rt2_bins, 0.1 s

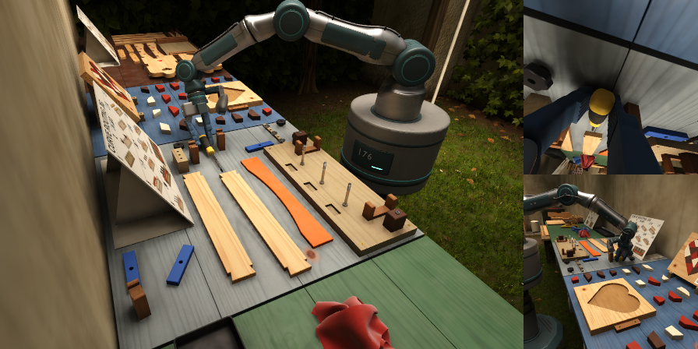R 512 -459 18, 14 47 -87, -93 37 5, 28. Base. Camera 1156 344 597, -62 -53 -58, -66 75 3

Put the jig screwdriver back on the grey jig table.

0 128 128 128 128 129 128 129 128 128 128
